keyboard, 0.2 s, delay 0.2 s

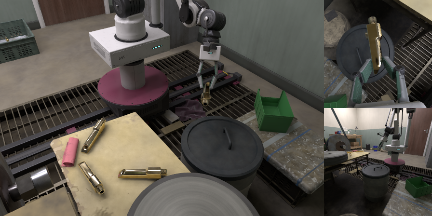R 175 585 838, -7 87 -48, -99 0 15, 25. Base. Camera 1223, 0 64 77, 100 1 0

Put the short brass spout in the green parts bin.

> x25 B 1 49 0.0
